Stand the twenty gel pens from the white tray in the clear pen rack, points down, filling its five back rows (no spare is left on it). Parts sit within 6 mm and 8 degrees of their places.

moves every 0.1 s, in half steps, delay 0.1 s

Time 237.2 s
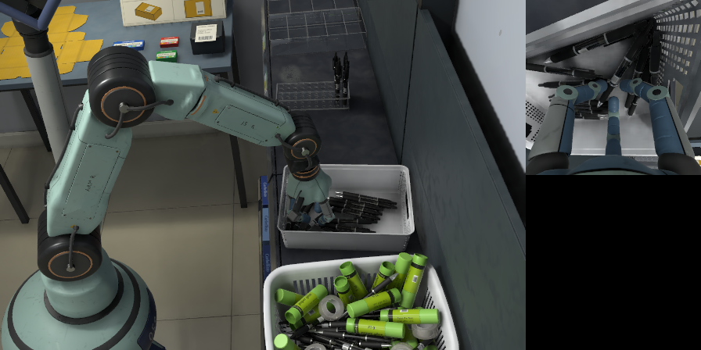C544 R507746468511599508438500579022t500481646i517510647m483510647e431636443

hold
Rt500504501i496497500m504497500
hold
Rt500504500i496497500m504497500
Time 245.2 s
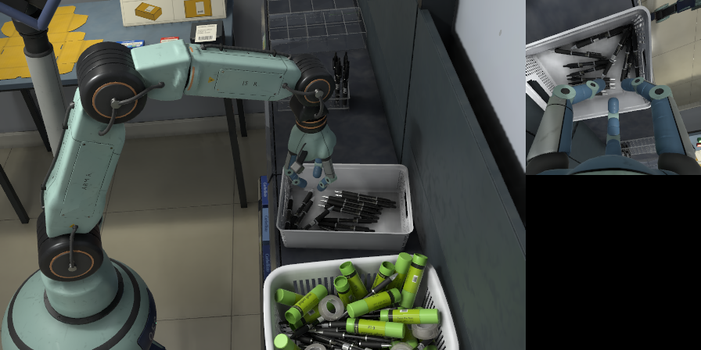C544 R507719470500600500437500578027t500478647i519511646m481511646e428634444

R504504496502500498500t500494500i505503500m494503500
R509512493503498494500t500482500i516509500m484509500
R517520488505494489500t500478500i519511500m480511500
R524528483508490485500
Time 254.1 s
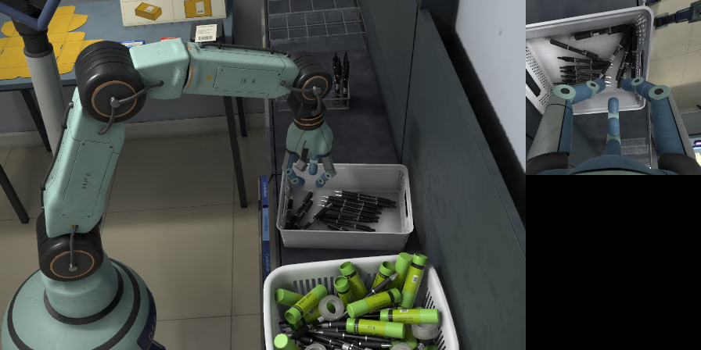C544 R506719472500600500425500566027t500478646i519511647m481511647e427634444

hold
hold
R502512500500502498500i499500500m501500500
R506526503502504496500t500503499i495498498m505497498
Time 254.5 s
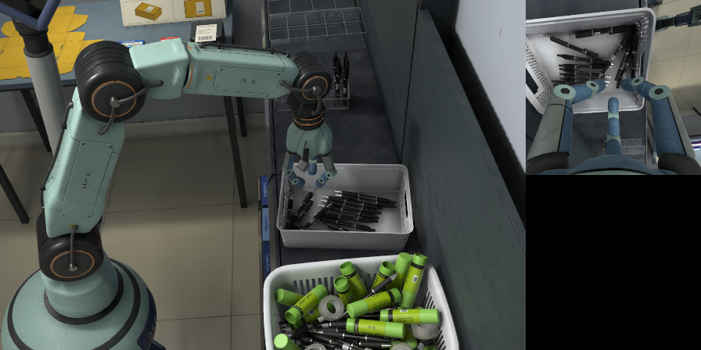C544 R506720472500600500424500565027t500478646i519511647m481511647e427634445

R511546505505508494500t500503500i498499500m502499500
R515564506507512493500t500502499i496498498m504498498
R517574506509512493500t500501501i500500501m499500501
R513574506507510493500t500501500i497498499m503498499
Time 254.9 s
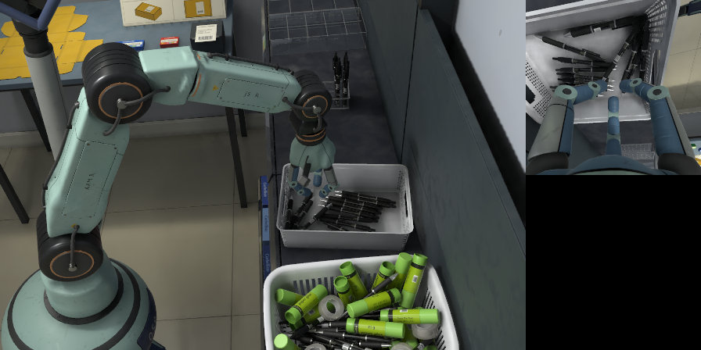C544 R509733473505600505430500571020t500481646i515509645m485509646e431636445

R508562503505506494500t500498501i502501501m498501501
R504548500t500500501i501501501m499500501
R502534500i502501501
R500522500t500501500
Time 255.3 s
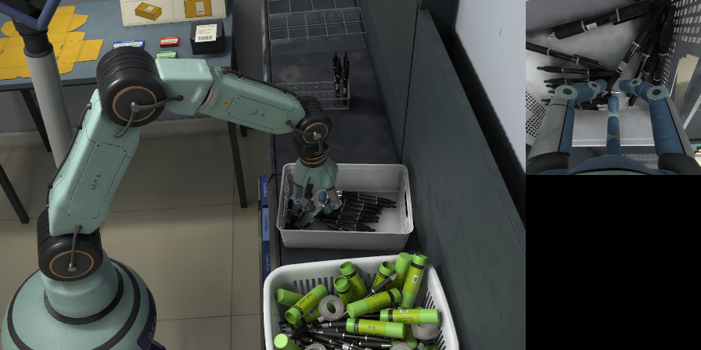C544 R511744474507600506432500573022t500480647i516510647m483509647e435638446

R498512500
R500508500
hold
hold
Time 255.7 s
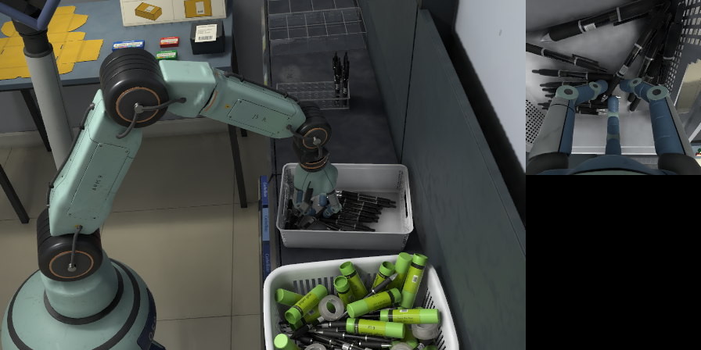C544 R511746474508599506432501573021t500482646i517510647m483509647e435639446

Rt500501501i498499500m503499500
Rt500503501i496498500m505497500
Rt500503501m505497500
Rt500504500i496497500m505497499
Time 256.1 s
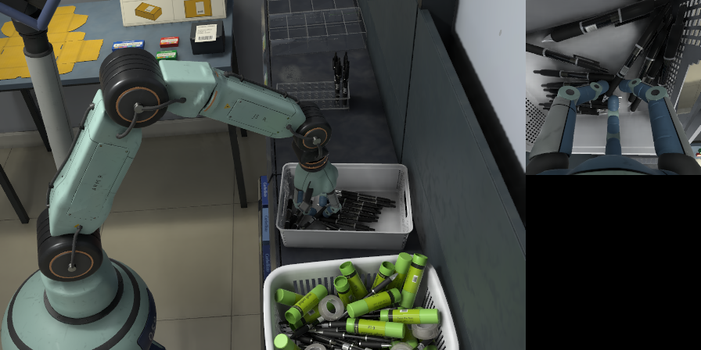C544 R511746474508599506432501573016t500484647i514509647m487508647e435639446

Rt500499500i495497500m506497500
Rt500499500i495496500m501500500
Ri494496499m501500499
Ri496497499
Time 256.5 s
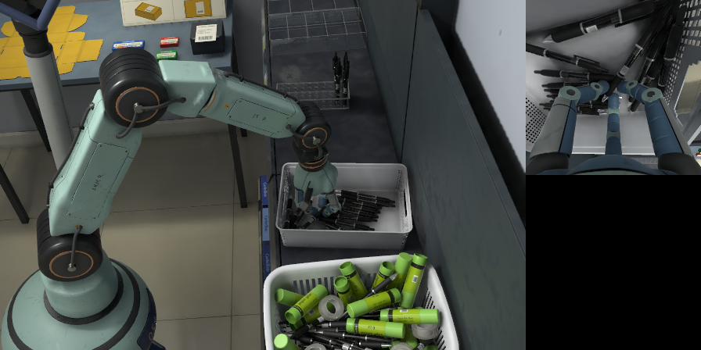C544 R511746474508599506432501573013t500483647i511508648m488507648e435639446

Rt500504499i495496497m507495497
Rt500506498i492494495m510494496
hold
R500500502t500506497m507495496
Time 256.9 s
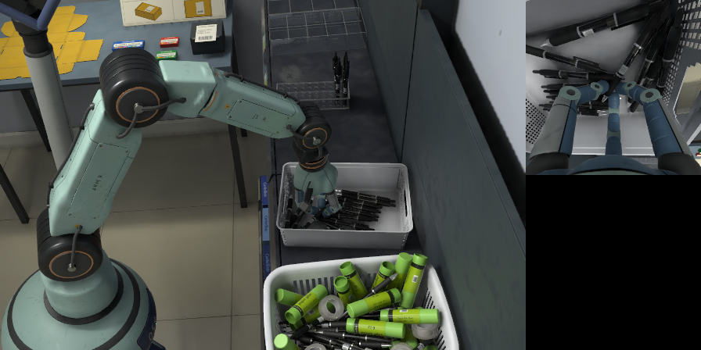C544 R511746474508599506432501573007t500484647i507506646m493506646e435639446

R500492500t500507497m504494497
R500472500498500502500t500508496i496495497
R500448500496500504500t500506497i496496497m505495497
R502430502495500508500
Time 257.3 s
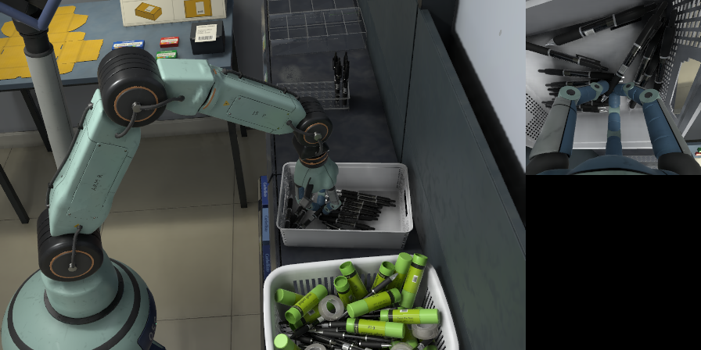C544 R510740474506600505432501573006t500484647i507506646m493506646e434637446

R502420502493502509500
R502428500493502507500i495496497
R500450500493500505500t500507497i494495496m506494496
R500474500
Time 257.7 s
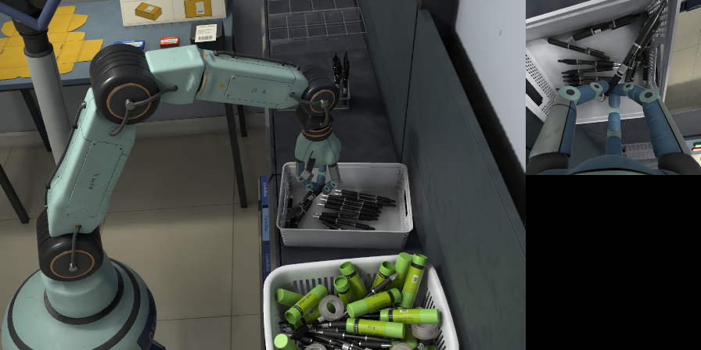C544 R510725474501600500432501573006t500483647i507505645m494506646e432636446

R500492500t500506498i496496498m504496497
hold
hold
R496496514500506502500
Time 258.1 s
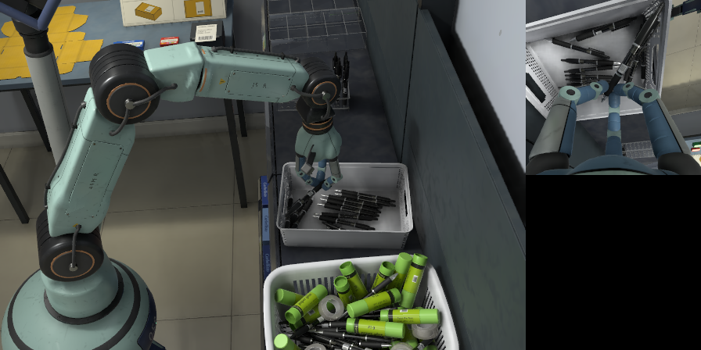C544 R510724474501600500432501573006t500483647i507505646m494505646e432636446

R493492529500514504500
R492492555502528504500
R495496578501542506500
R507506599497554508500
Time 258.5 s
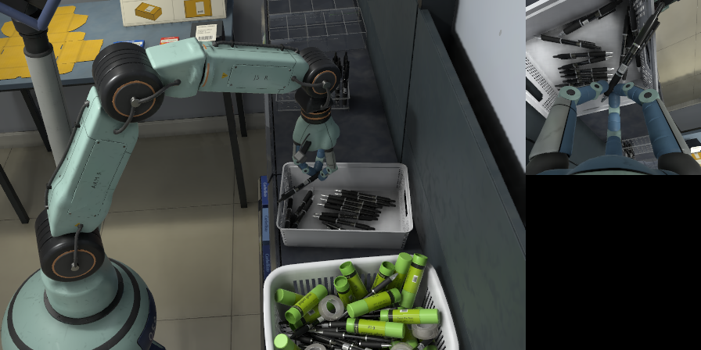C544 R509722485497600500448498585006t500483647i507505646m494505646e434639451

R522520609497560510500t500507496i495496496m506495496
R542538607497562508500t500508496i494495495m507494495
R557554599497560506500
R563564586498554502500
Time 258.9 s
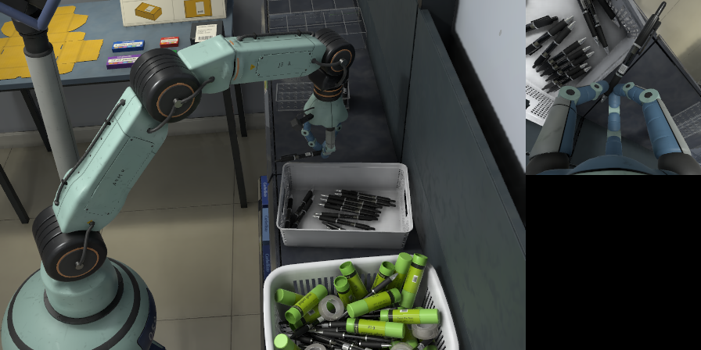C544 R517729508491600499490500599005t500483647i506505645m494505645e449655465

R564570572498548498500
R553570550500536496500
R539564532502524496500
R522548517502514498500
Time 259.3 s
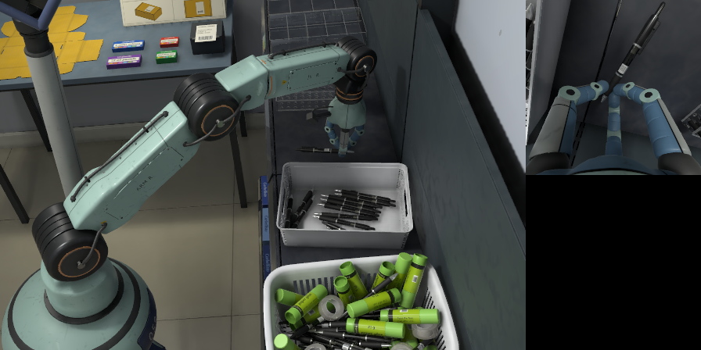C544 R528744519491600501518501598005t500483647i506505645m494505645e460674474

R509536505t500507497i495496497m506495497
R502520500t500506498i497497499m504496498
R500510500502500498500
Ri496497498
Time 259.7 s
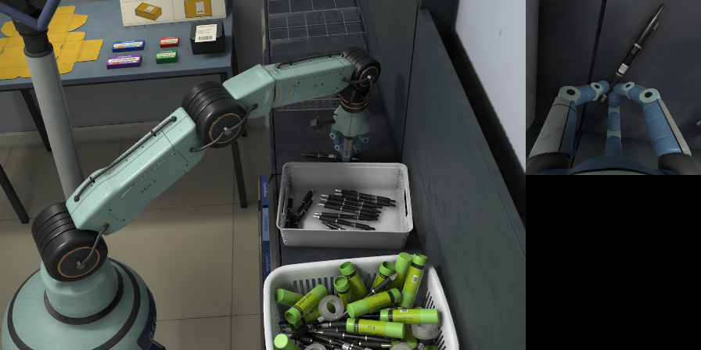C544 R529748520492600502521500598005t500484646i507505645m494505645e461677475

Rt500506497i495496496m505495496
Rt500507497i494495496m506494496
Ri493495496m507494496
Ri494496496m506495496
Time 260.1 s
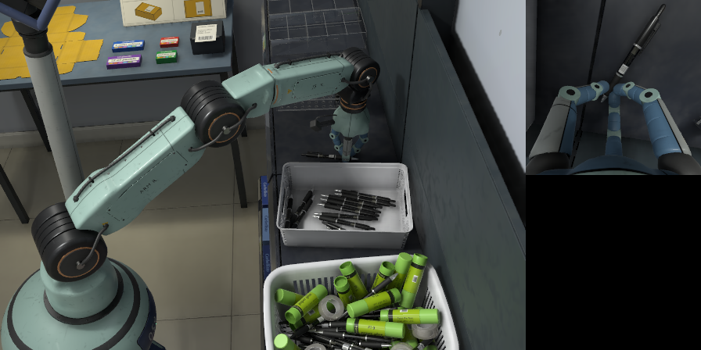C544 R529748520492600502521500598004t500484646i507505645m495505645e461677475

Rt500504498i498498498m501497498
Rt500498499i506503500m493502500
Rt500494501i512506502m487506502
Rt500494501i513506502m486506502
Rt500493502i511505502m487506502
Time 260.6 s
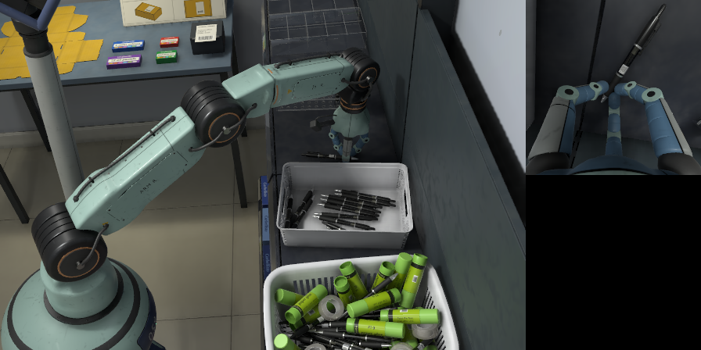C544 R529749520492600502521500598014t500483645i513508645m489507645e461677475

Rt500493502i504502501m489505502
Rm490505502
R500504498498500500500t500494501
R496504500498500496500m493504503
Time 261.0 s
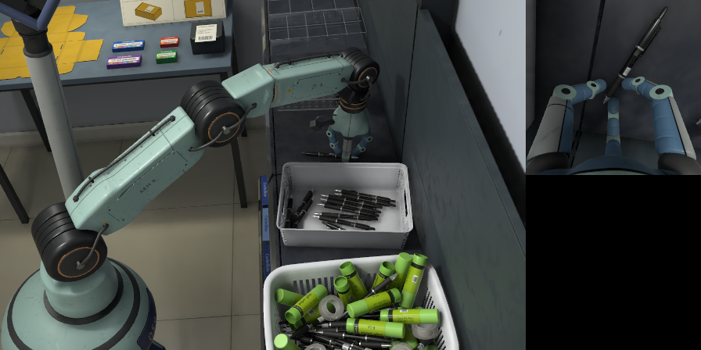C544 R529749520492600502521500598028t500479646i520511647m481511645e460677475

R488502503499502492500t500498500i498499499m495503502
R471498507499502490500t500505499i494497498m502499500
R454498511497500492500t500510497i490494495m509496497
R446500512i491495496m511495496
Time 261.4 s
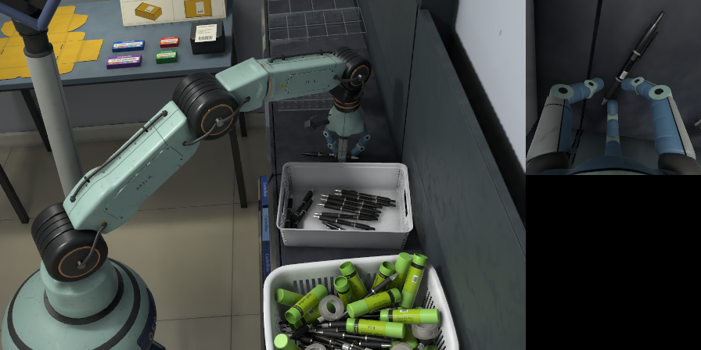C544 R525748521498600500522500598028t500478646i517510646m478512646e454667474

R451502509500500498500t500506498m508496497
R467504506t500494502i507504503m497502502
R484504502t500492503i510506504
R494504501t500492503i512506504m494503503
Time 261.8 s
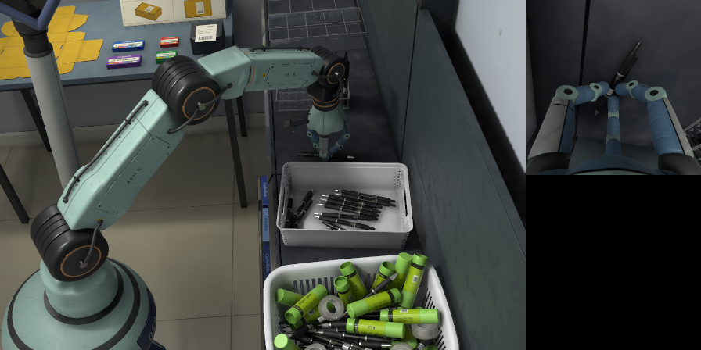C544 R517749523500600500522500598017t500482645i513508644m485509644e450661474

Ri505503502
Rt500495502i504502502
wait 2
R500502500t500496502i504502502
R498500500
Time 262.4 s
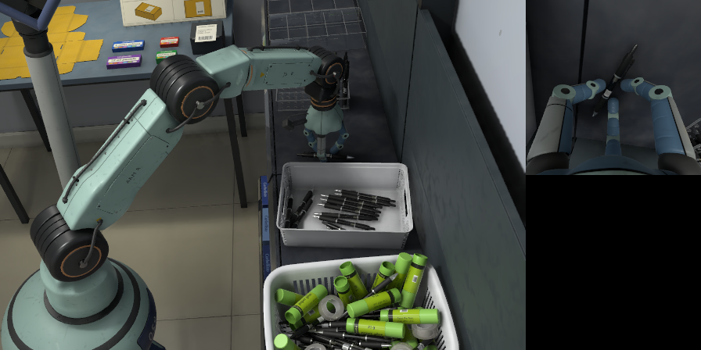C544 R516749523500600500522500598027t500478647i519511646m481511646e450661474

R496500500
R492498501
R490500503
R492504503t500501499i500499500
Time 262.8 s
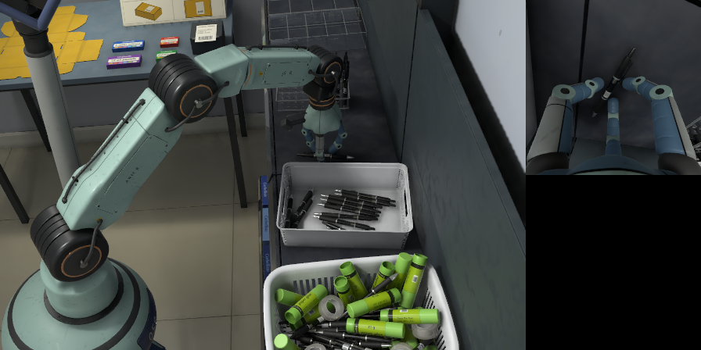C544 R515748524500600500522500598031t500475648i521512648m481511646e449660474

R496506502t500503499i499499500
R498506500t500503499i499499500
hold
R500506498t500502499
Ri500499499
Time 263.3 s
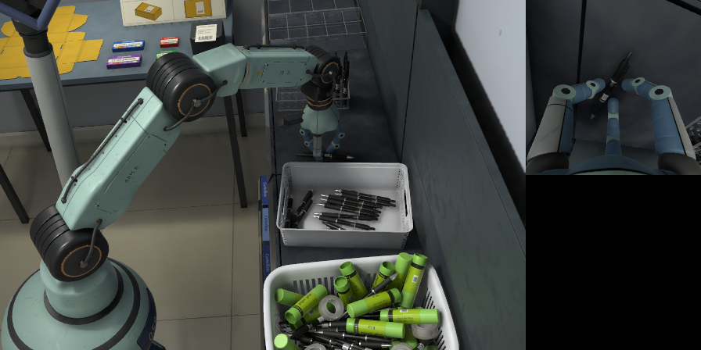C544 R514749524500600500522500598027t500479646i519512646m481511646e448659474

Ri500498500
Rt500505500i496496500m504498500
Rt500504500i497497500
Rt500504500i497497500
Rt500504500i496497500m504498500
Rt500504500i499499500m504498500
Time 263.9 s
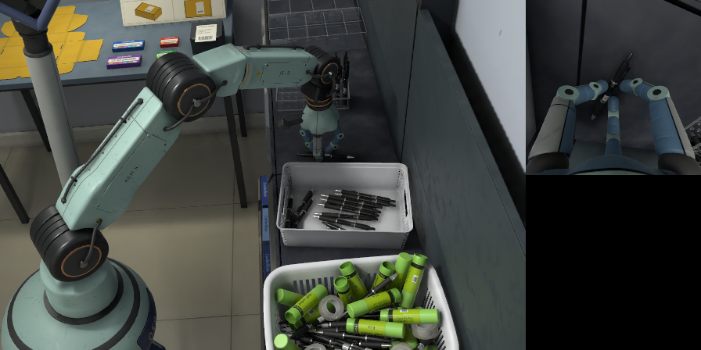C544 R514749524500600500522500598020t500483646i516510646m484509646e448659474

Rt500499500i501500500
Rm504498500
Rm504497500
hold
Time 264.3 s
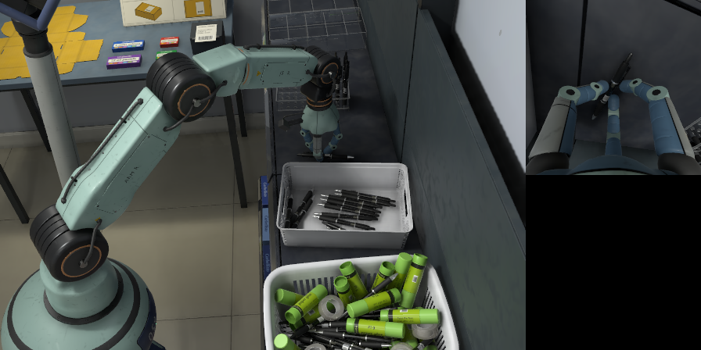C544 R514749524500600500522500598018t500482646i516510646m488508646e448659474

Rm504497500
Rm504497500
Rm504497500
Rm504497500
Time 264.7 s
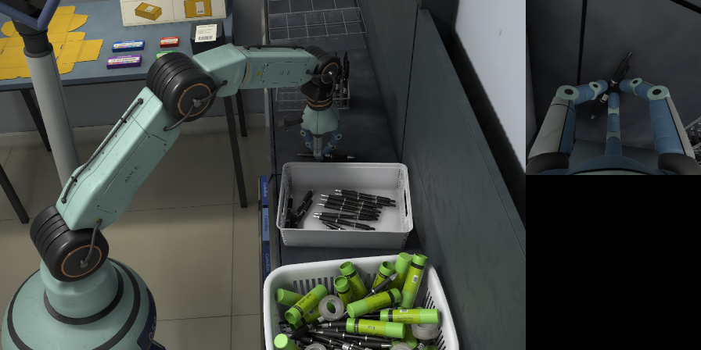C544 R514749524500600500522500598016t500482647i517510646m491506647e448659474

Rm505497500
Rt500502499i499499499m502498498
Rt500505498i494497498m505496496
Rt500509497i491495496m508494494
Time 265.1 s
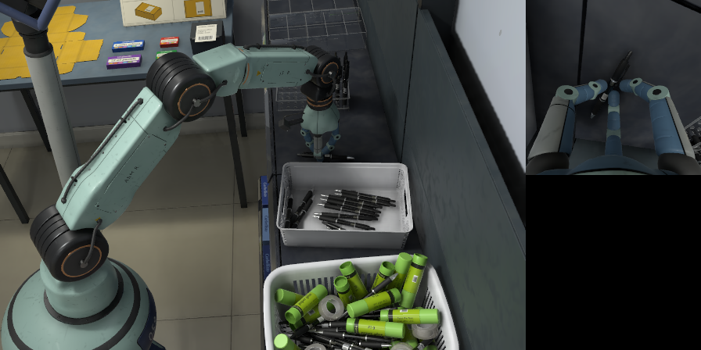C544 R514749524500600500522500598014t500481647i516509646m494505647e448659474

Rt500508497
hold
R502498502t500507497i497496498
R502490502i496496498
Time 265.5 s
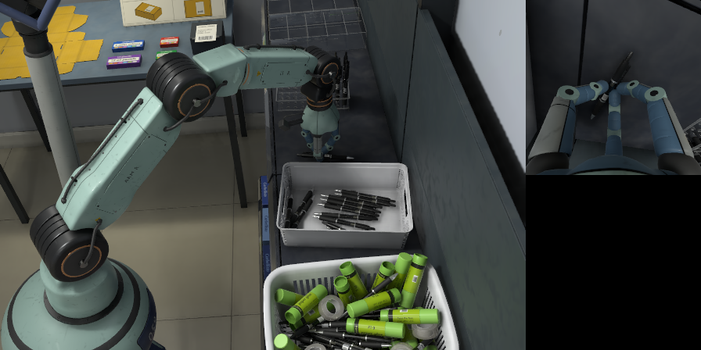C544 R514749524500600500522500598007t500483646i511508644m498504644e448659474

R500476500m505495497
R500464500
R500464500
R500474500
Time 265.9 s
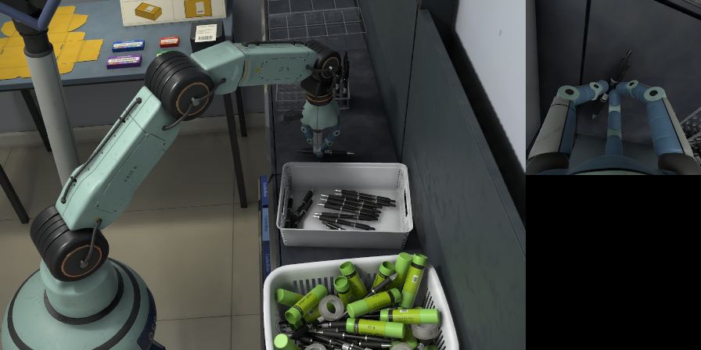C544 R514743524500600500522500598006t500483646i511507644m498504644e447658473

R500486500
hold
Rt500505498i498498499m502496498
hold
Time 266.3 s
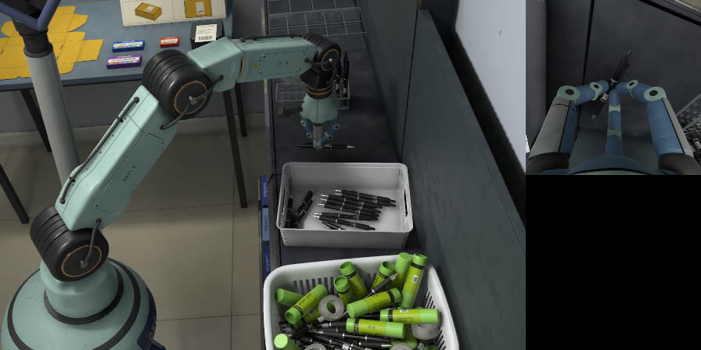C544 R514740524500600500522500598006t500483646i511507644m498504645e447657473

R500500500498498500500
R498496504494492495500
R495492508491482491500
R492486515482466484500
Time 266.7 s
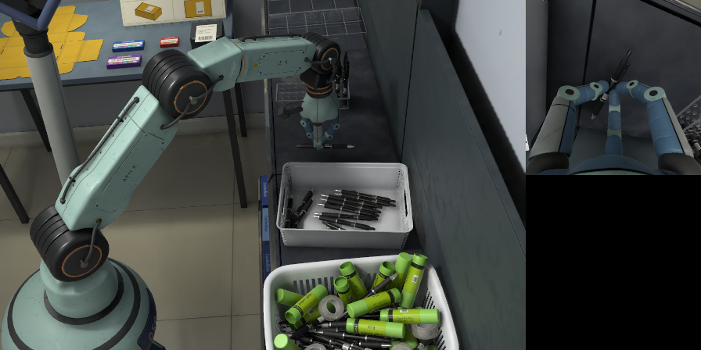C544 R514740524502600497517502598006t500483646i511507644m498504645e446657474

R490480521470450477500
R489472529461436469500
R488466533453428467500
R488466535449426466500
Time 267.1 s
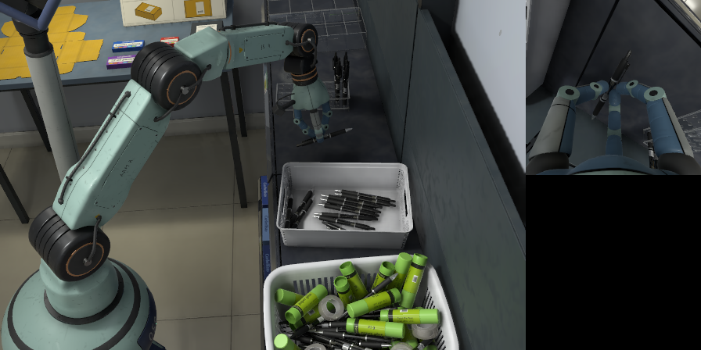C544 R513735528525595480480526595006t500483646i511507644m498504645e438654481

R490470535445426468500
R492472533441426467500
R494474534439428469500
R496474534437432471500
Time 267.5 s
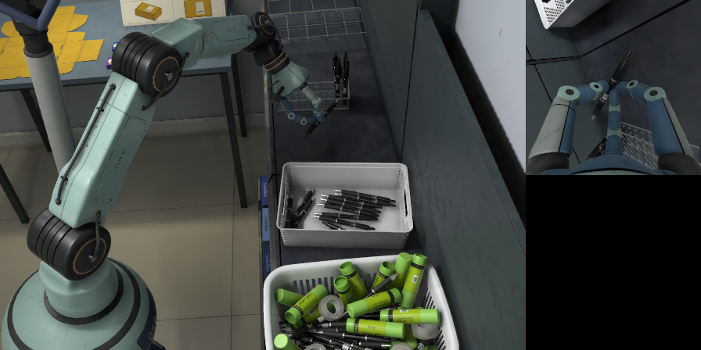C544 R512728535561573468448567553006t500484646i511507644m498504645e429653487

R498476532435434471500
R500480532433436468500
R502482532431436468500
R504484533431438468500
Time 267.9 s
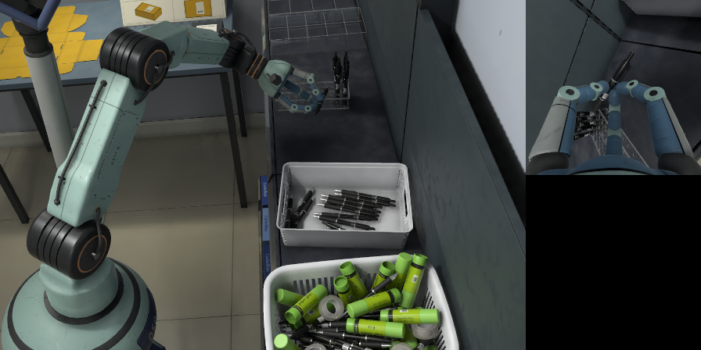C544 R513722542588542476455588487004t500486645i511506644m498503644e425652490

R508484533429440468500t500503500i497499499m504498498
R510486533427442466500t500503499i496498498m505497497
R514490536428444464500t500501502i500501503m498501503
R516492538428444460500t500501502
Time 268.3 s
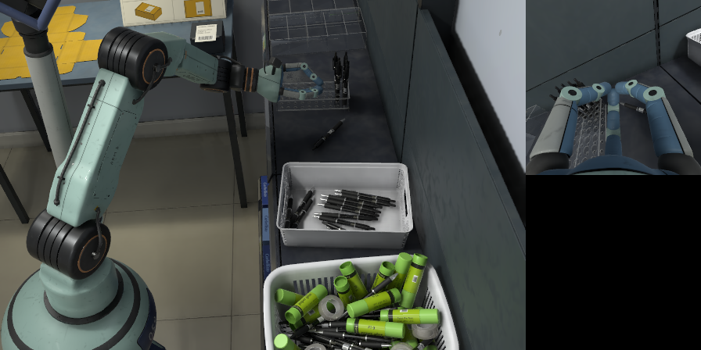C544 R515718550599513504494570429001t500488645i511505644m498501644e426652489

R518494536432448458500t500502501i499500502
R519498532440454459500t500505500i496498500
R513502524453464467500t500506500i495497500
R507500511478480483500i495497500
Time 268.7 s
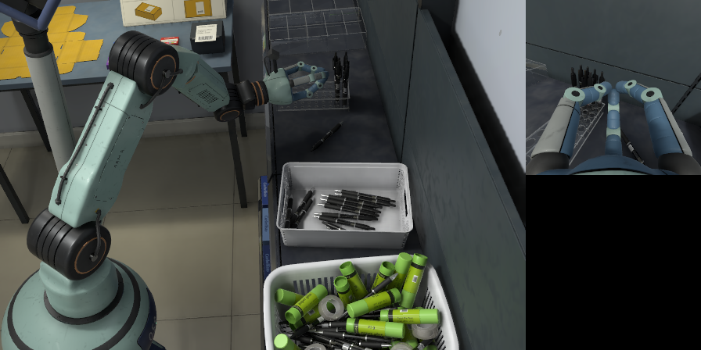C544 R518716559593495537537525411002t500490647i510506647m496503647e433654486

R504498502494494495500t500506499i494497499m501499499
R502498500t500504498i495497497m504497497
Rt500506497i493497496m506495496
Rt500505497i494497496
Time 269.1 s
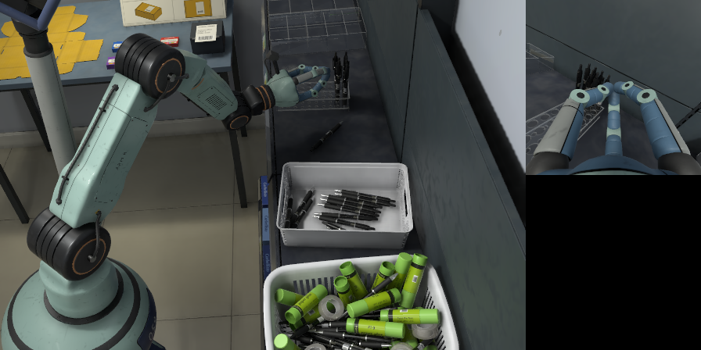C544 R519716560590493543543517411000t500492647i508504647m495504647e433654485

R501498494504508502500t500500498i498499498m501498498
R504494486509516505500t500492499i506504499m492503499
R507490477519528510500t500487499i510507499m486507499
R510486465526542515500t500488500i510507500
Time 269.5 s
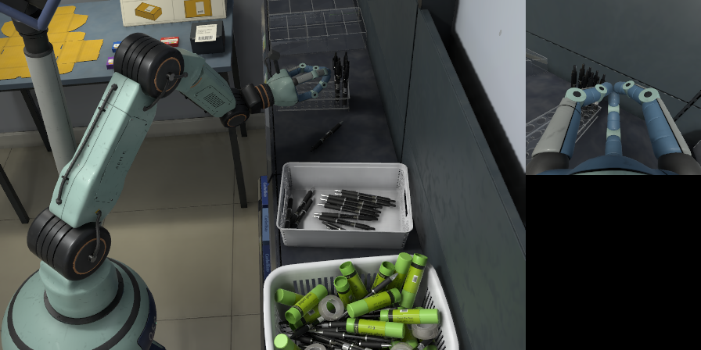C544 R520715557595494531532526409009t500486646i511506646m490506646e432654486

R509486455534554520500
R508488449542562523500
R506488446547566527500
R506490448549564528500i501500500
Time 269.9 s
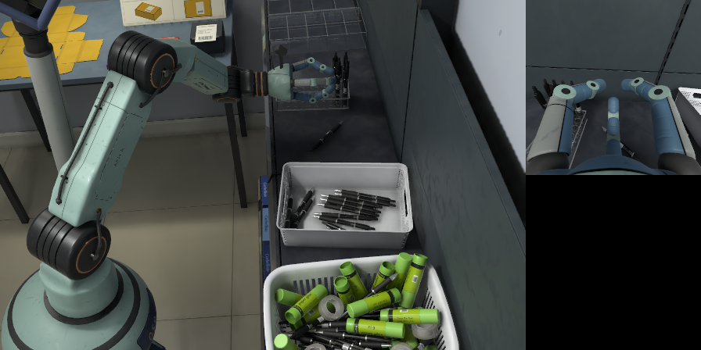C544 R522713545599508489487554417027t500478646i518511647m482511646e428655490

R506490448551564530500
R506490450553562532500
R507490453555560532500
R508490451557556534500
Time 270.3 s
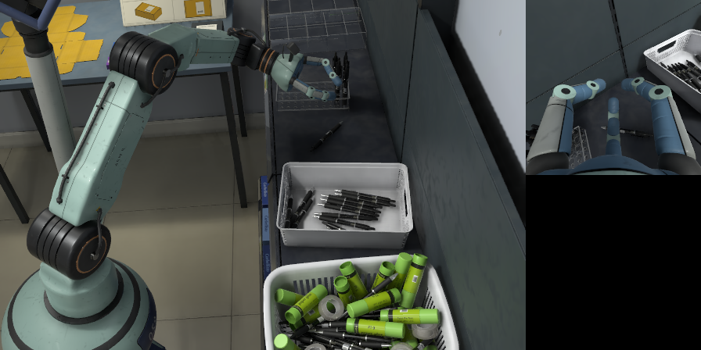C544 R522712533581540457443571459027t500478646i519511647m481511646e430656490

R508492451557554534500
R510490449556552536500
R510492451556548538500
R510492449556546540500
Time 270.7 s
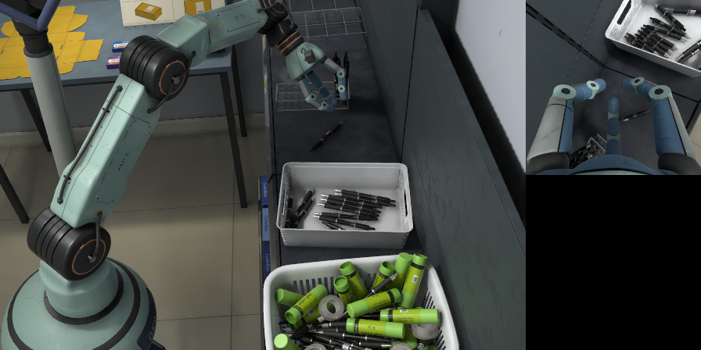C544 R523711522547577457420557515027t500478646i519511647m481511646e437656483

R508492447556544540500
R508492449554540540500
R507490455550534538500
R508492463543528531500
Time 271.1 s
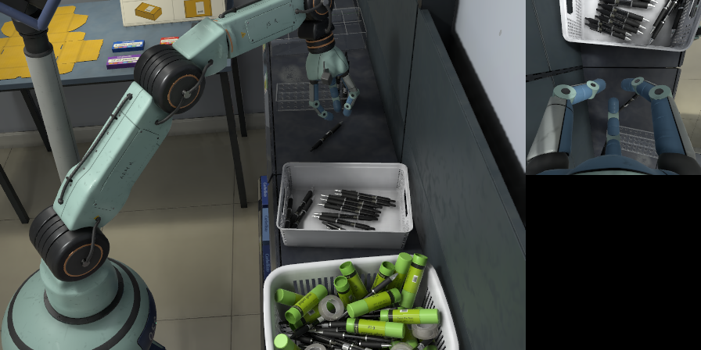C544 R523710513512598485419519556027t500478646i519511647m481511646e445655472

R505492474530520521500
R502494482519512514500
R501498492509504507500
hold
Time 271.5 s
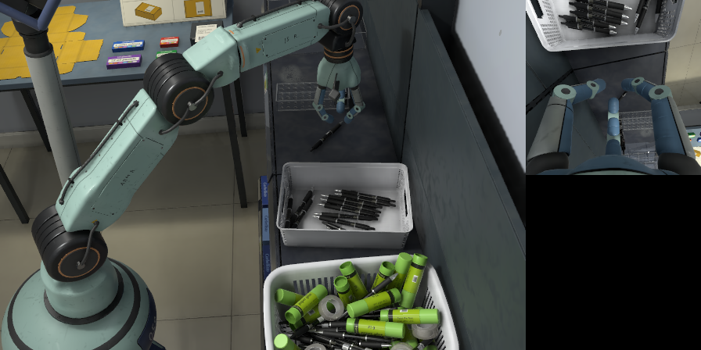C544 R524708509500600500424500565027t500478646i519511647m481511646e449655466

hold
hold
B500502500
B500506500
B500512500
